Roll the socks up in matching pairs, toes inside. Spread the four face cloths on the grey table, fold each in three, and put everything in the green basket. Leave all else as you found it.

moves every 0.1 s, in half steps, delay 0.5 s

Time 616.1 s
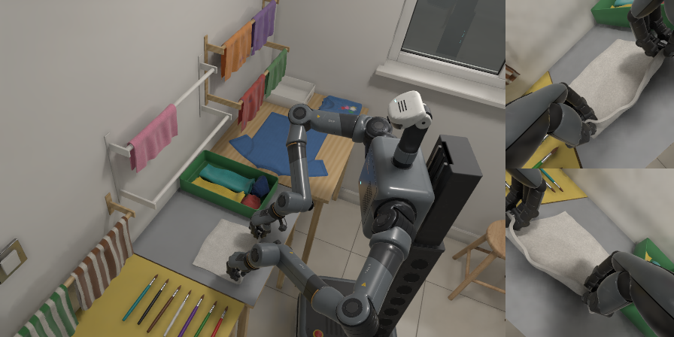C544 R525826494514599495405514526000t517543621i524556624m506559624r487552621e560744575 L507828452512599493583486447000t517455621i524443624m506445624r487448621e577752375

R476504511497500483500i498481492 L475502512489500485500
R475508510495500484500m500489495e494498490 L475506512489500485500
R474510511494500482500r500499500 L475510512489500485500
R475510512494500482500t504529485 L476512511489500485500
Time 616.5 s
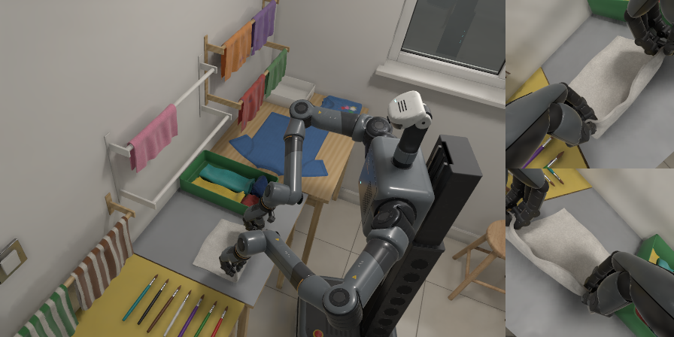C544 R520823497528596491408529525000t517541622i524555624m506558625r487551621e561742577 L502824454525596485581471448000t517454621i524443624m506445624r487448621e568752382

R476514511494500482500m500489495 L476512511489500485500
R480516509495500484500 L479516512490500487500
R482516508497500488500 L483516510494500490500
R483516507497500490500 L483518507494500490500e481500539
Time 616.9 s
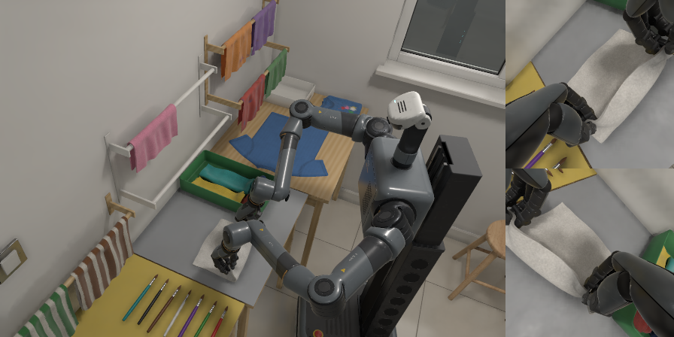C544 R514825499542590488413544524000t517541622i524555625m506557625r487550621e560742575 L497826457537590477576456452000t517454621i524443624m506445624r487449621e559755391

R485518506497500490500 L485520506492500491500e480502542
R485522506496502489500 L486520508492502491500
R489524504497500488500 L488524507495502491500
R491516505499500494500 L491516505495500496500
